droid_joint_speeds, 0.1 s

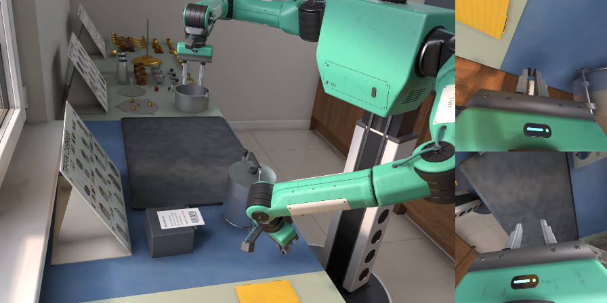R joints 73 81 -74 125 -93 91 -13, 436 -408 1077, 0 -1 -100, 83 -56 0, 40. L joints 69 27 -105 80 -79 81 -129, 483 143 806, -52 0 -85, 0 -100 0, 15. Torso joints 738. Base. Camera 1168 691 1504, -57 -68 -46, -80 60 10

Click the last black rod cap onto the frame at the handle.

[0.00, 0.00, 0.00, 0.00, 0.00, 0.00, 0.00, 0.64, -0.11, -0.26, 0.07, -0.64, 0.43, 0.52, -0.38, 1.00, 0.000, 0.000, 0.000, 0.00]
